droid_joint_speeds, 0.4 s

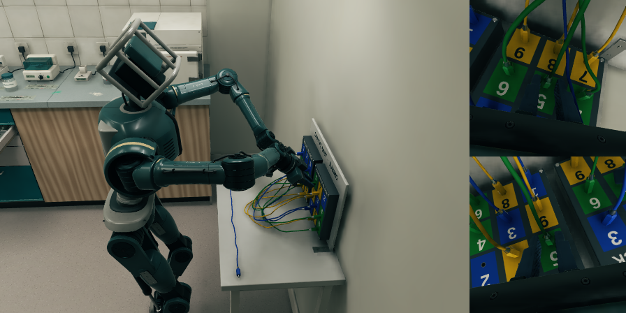R joints 102 20 -117 89 -127 50 -86, 630 -56 186, 70 10 -70, 0 99 14, 21. L joints 101 21 -127 88 -134 42 -77, 631 93 125, 70 -9 -71, -1 99 -14, 21. Torso joints 449. Base. Camera 272 -1084 1016, 6 82 -56, 100 -7 1

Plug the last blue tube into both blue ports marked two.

[0.09, 0.09, 0.02, 0.22, -0.01, 0.11, 0.07, 0.81, 0.11, 0.10, 0.02, 0.25, -0.02, 0.12, 0.06, 0.81, 0.000, 0.000, 0.000, 0.000]
